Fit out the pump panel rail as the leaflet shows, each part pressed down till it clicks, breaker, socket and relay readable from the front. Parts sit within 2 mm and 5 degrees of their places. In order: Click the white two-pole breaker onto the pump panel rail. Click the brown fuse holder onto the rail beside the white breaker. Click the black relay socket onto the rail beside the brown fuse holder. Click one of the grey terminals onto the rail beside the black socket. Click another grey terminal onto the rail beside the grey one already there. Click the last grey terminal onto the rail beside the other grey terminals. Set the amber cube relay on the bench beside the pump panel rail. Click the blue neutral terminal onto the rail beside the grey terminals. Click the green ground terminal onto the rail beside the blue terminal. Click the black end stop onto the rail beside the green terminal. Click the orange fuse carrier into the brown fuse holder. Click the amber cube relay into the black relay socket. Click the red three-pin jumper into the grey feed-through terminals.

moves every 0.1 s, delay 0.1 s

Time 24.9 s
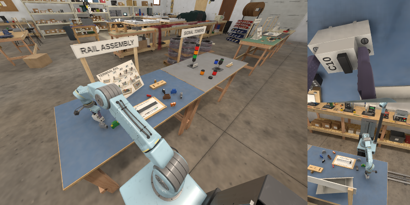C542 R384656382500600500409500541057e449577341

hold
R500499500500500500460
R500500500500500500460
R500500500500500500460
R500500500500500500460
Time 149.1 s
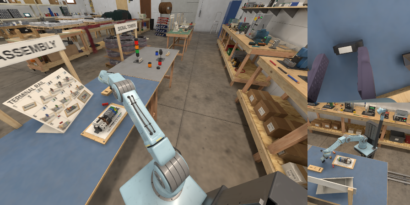C542 R425641437527588538582500443044e462581356

R498514501
R499509501
R499505500
hold
hold
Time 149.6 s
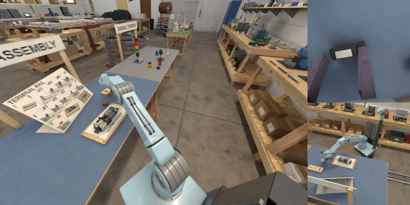C542 R424646438527588538582500443044e461583356

R500499501500500500460
R500499501500500500460
R500500500500500500460
hold
hold
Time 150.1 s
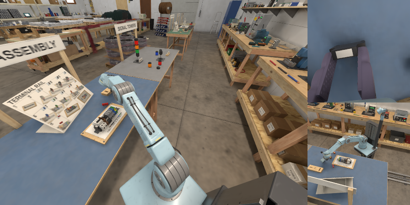C542 R424646438527588538582500443031e461583357

hold
R500493500
R500486499500501501500
R500479496500506504500
R500478492500513507500
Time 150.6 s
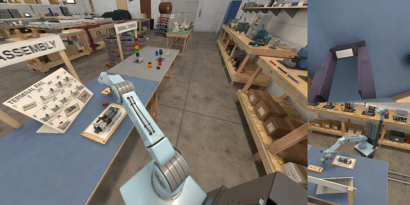C542 R424641437526589537580502440031e462580356

R500483488499520510500
R499491484498525513500
R499496483497528513500
R499497483497529512500
R499499483497530511500
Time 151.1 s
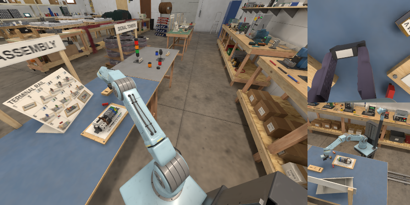C542 R424635429519595523542514410031e464574354

R499498483496530511500
R499499482495530510500
R499499483495530508500
R499498483495530507500
R499498483494530506500
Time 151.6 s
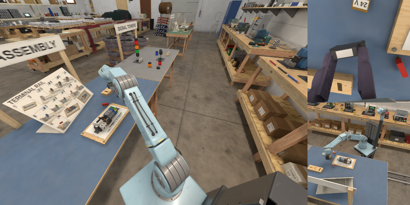C542 R423634419510599507483508402031e467569352

R499498482493530505500
R499497482493530504500
R499497483492530503500
R498498483491530502500
R499498483491530501500
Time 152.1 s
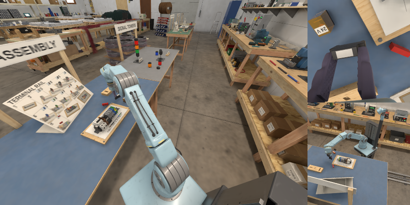C542 R423633409502599489432493427031e469566350

R499497483491530500500
R499498483490529499500
R499498483489529498500
R499497483489530496500
R499497483489529495500
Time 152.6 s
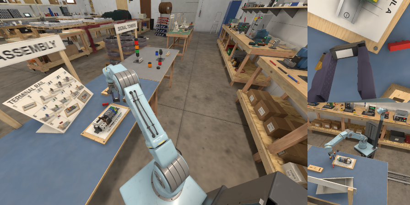C542 R422632400493596472403487479031e469563348

R499499483488528495500
R500500484488527495500
R499505485489524494500
R499509488490519494500
R499513493494512497500
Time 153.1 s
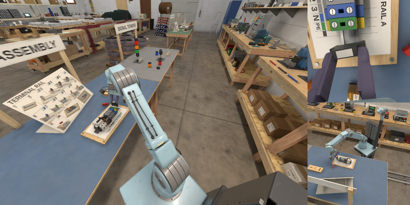C542 R422633392486590459403497525031e469561346

R501513497497505499500
R500508499
hold
hold
hold
R500501497
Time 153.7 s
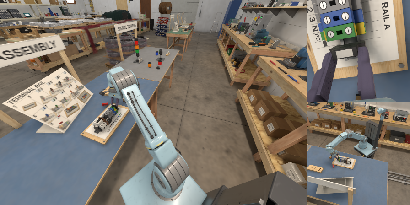C542 R422637391485588456405500533031e468563347

R500503494501501500500
R499505494
R499505495e501498499
R499506497e502500501
R500506499
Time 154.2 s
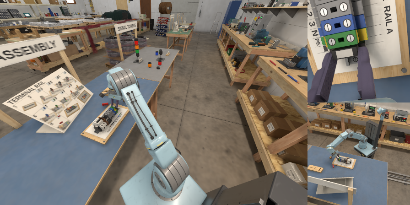C542 R421639388484589457406499533031e468562346

R500507500
R500507500
R500506500
R500507500
hold
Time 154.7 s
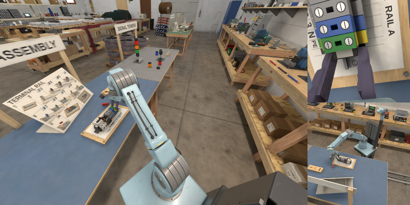C542 R421642388484589457406499533031e468563347

hold
R500503500
R500499500
R500498500
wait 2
R500500500
hold
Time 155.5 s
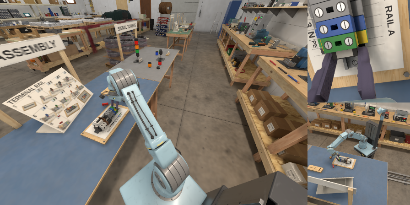C542 R421642388484589457406499533031e468562346

hold
hold
R500500500500500500514
R500500500500500500509
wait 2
R500499500
